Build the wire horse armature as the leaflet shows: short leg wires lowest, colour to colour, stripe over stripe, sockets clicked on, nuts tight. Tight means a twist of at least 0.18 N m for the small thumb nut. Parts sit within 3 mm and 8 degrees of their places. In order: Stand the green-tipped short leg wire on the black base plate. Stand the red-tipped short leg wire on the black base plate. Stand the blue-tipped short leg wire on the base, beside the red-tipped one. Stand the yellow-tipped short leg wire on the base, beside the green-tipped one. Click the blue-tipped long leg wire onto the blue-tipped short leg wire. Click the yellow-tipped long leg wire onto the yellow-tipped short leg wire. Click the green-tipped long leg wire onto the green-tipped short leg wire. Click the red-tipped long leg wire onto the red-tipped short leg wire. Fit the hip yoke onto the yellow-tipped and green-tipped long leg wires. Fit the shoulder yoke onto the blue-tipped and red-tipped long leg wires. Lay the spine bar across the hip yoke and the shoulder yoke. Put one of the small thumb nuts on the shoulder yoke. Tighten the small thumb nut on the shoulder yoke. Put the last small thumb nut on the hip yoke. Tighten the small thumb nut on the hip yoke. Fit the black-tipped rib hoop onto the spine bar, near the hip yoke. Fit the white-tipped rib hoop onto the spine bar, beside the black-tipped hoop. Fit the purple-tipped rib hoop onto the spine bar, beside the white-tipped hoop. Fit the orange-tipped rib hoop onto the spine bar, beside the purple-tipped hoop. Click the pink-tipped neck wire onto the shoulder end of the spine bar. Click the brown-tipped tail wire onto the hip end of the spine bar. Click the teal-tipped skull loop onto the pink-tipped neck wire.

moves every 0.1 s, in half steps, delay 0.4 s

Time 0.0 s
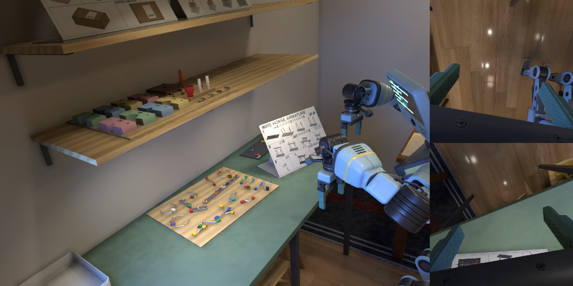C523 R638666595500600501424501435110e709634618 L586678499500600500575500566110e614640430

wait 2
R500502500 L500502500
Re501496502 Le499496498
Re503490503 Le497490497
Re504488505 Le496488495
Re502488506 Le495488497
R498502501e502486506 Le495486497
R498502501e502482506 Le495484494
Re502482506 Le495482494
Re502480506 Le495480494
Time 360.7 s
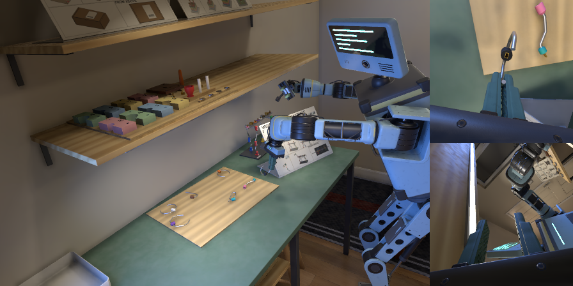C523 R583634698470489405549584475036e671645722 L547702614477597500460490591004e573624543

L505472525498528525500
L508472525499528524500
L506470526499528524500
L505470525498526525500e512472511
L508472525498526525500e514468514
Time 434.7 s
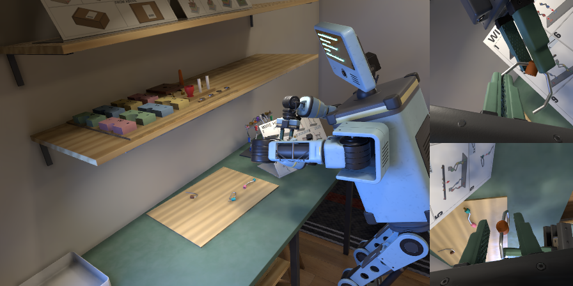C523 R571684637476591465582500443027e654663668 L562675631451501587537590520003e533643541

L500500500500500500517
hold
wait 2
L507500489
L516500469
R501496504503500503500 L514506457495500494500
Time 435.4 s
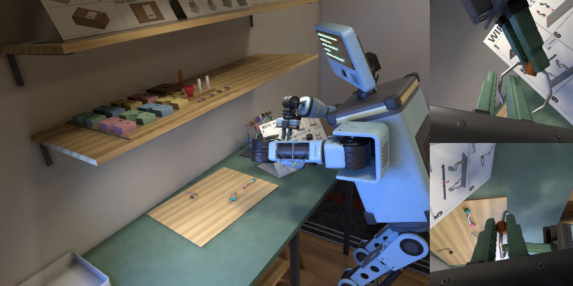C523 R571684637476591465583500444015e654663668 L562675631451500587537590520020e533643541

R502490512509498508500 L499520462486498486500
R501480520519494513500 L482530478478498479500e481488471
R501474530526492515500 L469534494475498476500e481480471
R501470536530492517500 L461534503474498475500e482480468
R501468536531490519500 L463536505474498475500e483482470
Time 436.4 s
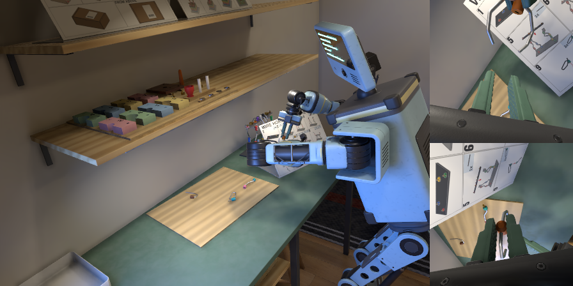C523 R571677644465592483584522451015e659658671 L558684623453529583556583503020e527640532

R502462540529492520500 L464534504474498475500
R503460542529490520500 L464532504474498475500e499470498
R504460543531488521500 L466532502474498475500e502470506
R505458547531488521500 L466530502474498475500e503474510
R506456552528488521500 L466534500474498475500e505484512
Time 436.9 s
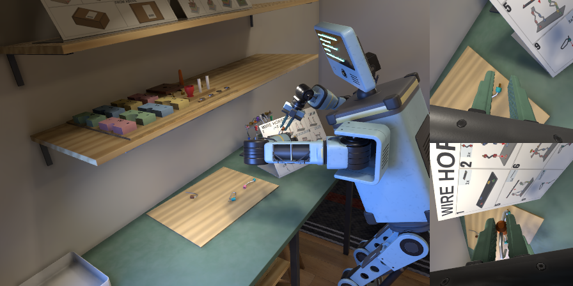C523 R571667655446584506580553471015e667655674 L546694624463560571575564485020e525635526

R503452557529488520500 L464530501476498473500e506490513
R496456561531488519500 L466528502476498473500
R484468565531486516500 L466530502474498475500
R472474570531486513500 L466530502474498475500
R460484571532488510500 L470528501475498476500
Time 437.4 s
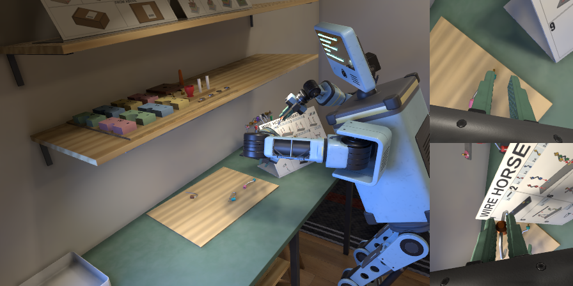C523 R572657666432570520571570494015e678652677 L538702625477580555587542475020e525629528

R450492572535488508500 L473522502481498480500
R443498573536488506500e472500500 L480516501486500486500
R439500574538488505500e463498499 L486512499488500489500
R438504572537488504500e456498497 L492508499
R439506568534488500500 L497504500497500497500
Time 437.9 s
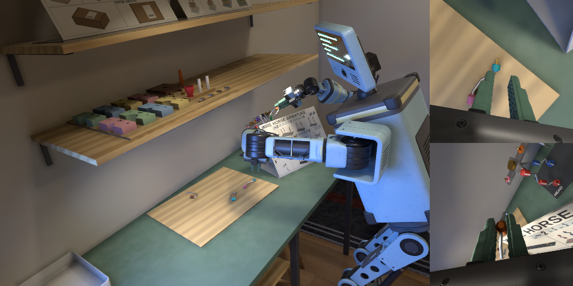C523 R567647685419551529558577526015e682651677 L528710625499594533595511470020e528633535

R444508564533486496500
R449508558532486492500 L500500500
R457510551531486487500
R467512542529484484500
R477512532526484478500
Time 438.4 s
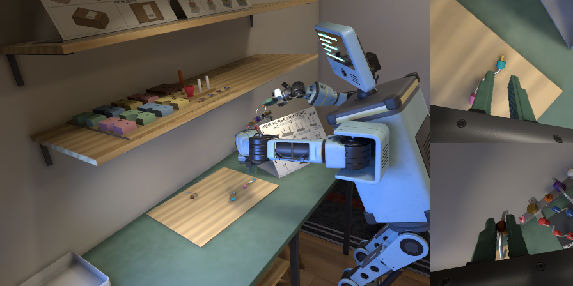C523 R551648704414538533550565557015e672650676 L524713625508597525595500470020e531638539

R485512523522484474500
R493512516520484471500
R499512514517486470500
R499512511517486470500
R500512510519486469500
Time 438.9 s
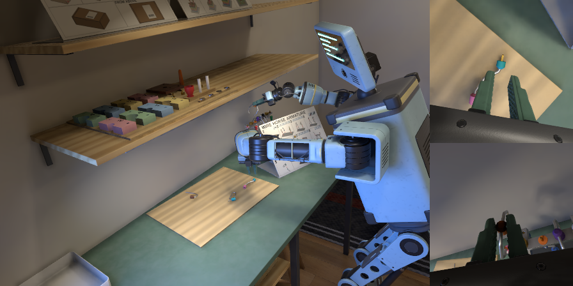C523 R540651717414540531547539579015e659645675 L524713625508597525595499470020e531638539

R500516510516488472500
R500520510512490477500
R501528507510494484500
R500530503
R501526502500500497500
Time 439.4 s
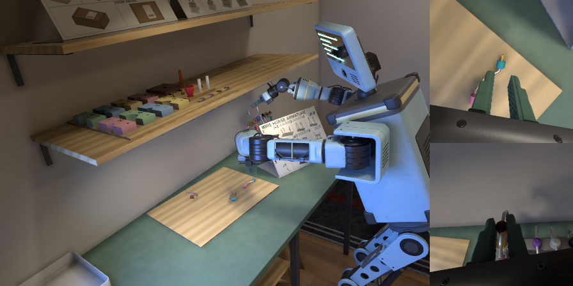C523 R539654720422555528543515589015e650638673 L524713625508597525595499470020e531638539

hold
hold
hold
R499516498504498499500
R500532497506496498500
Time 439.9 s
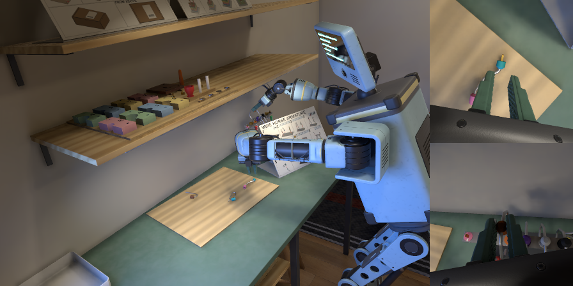C523 R539661722429564529538500592015e646637671 L524713625508597525595499470020e531638539

R502542499
R500540500
R500534500
R500524500
R500510500
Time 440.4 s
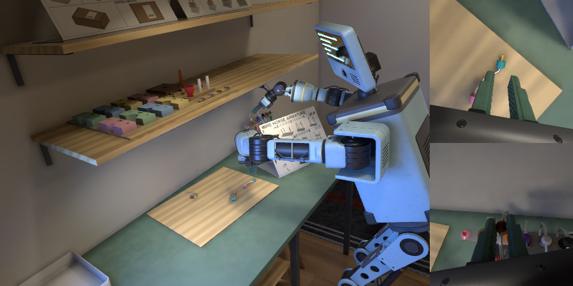C523 R539665722429564529537498593015e647639671 L524713625508597525595499470020e531638539

R500504500
hold
hold
R500502500
R501506502502502499500
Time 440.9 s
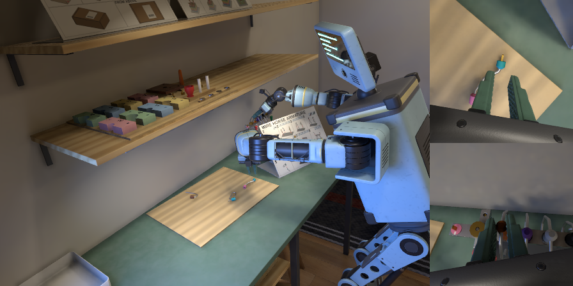C523 R539672722429564529537498593015e647643671 L524713625508597525595499470020e531638539

R501510502
R500510500
R500510500
R500508500
R500506500
R500506500
R500506500
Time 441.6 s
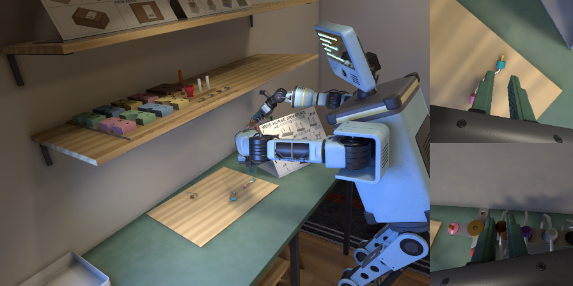C523 R539674722430565530537497593015e647643671 L524713625508597525595499470020e531638539

R500506500
R500506500
R500506500
R500508500
R500510500
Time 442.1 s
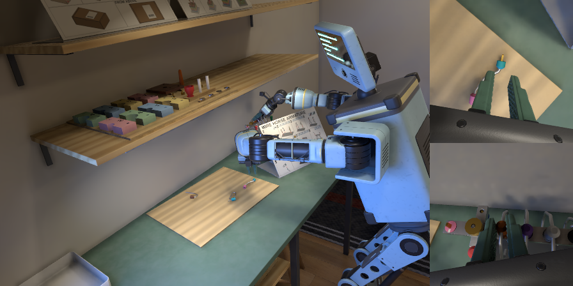C523 R539676722430565530537497593015e647644671 L524713625508597525595499470020e531638539

R500514500
R500518500
R500524500
R500528500
R498502501500500500500
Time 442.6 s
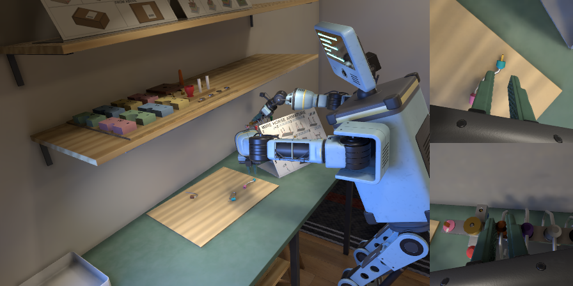C523 R539677722430564531537497593015e647645671 L524713625508597525595499470020e531638539

hold
hold
hold
hold
R498500501502500499510 L500500500500500500516
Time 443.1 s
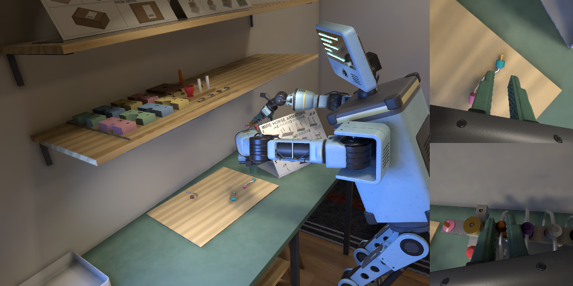C523 R539677722429563531538497593015e648646671 L525713625508597525595499470020e531638539

R498500501502500499506
hold
hold
R504498499 L501506502
R513490494 L502524506501500504500
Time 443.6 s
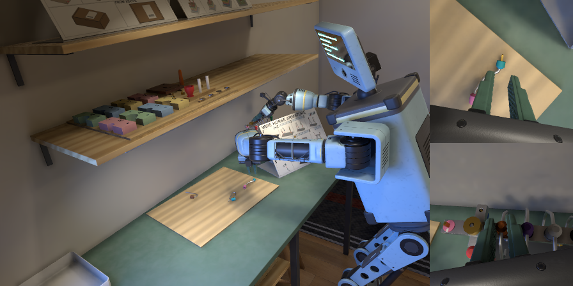C523 R539677722429563531538498593016e648645671 L525713625508597525595499470020e531638539

R524482491 L505542512502498506500
R527476488 L506552516502498506500
R527476488 L504550515
R521480491 L503542510
R515488493 L501526507
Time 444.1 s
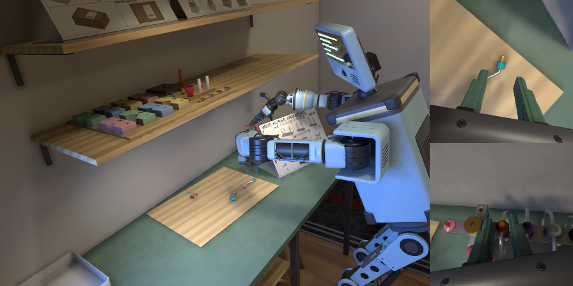C523 R540676722429563531538497593021e649645671 L524715626507597525595501470036e531639539

L500512503
R502498499
R500500500
hold
L500502500500500500464
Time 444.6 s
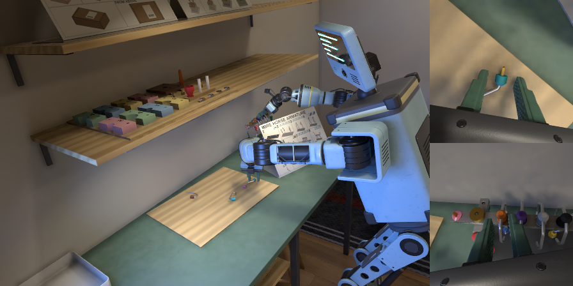C523 R546671719429563531538497593021e657644675 L525726629504597526596503471036e535646544

hold
hold
hold
hold
hold
hold
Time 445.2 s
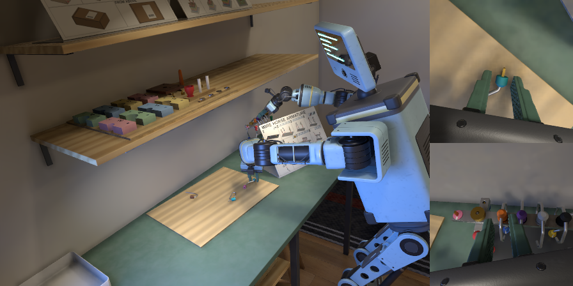C523 R546670719429563531538497593021e658644675 L525727629504597526596504471021e535647544

hold
R509482485495498504515 L500474500
R522462467491494508500 L499448498502500499500e487462490
R534448444488488510500 L494422492507496489500e473454470
R542450422486482514500 L489412483512492480500
R540462404481476515500 L487412477515490474500
R537468397481472515500 L487416477518488472500
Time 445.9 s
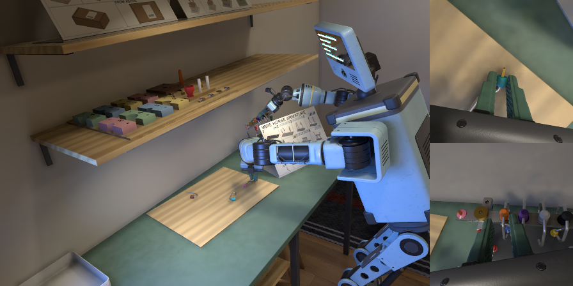C523 R548668717428563529537500593029e659644675 L525723629504596526596504471014e535646543

R529478388482470512500 L493422472519488469500
R521484384480468511500 L500422466519488469500e472488425
R513490380479466509500 L514422457519488469500e474486415
R507500383481466508500 L527422452520488471500e478490407
R500514383478468505500 L542426444518488472500e484494402
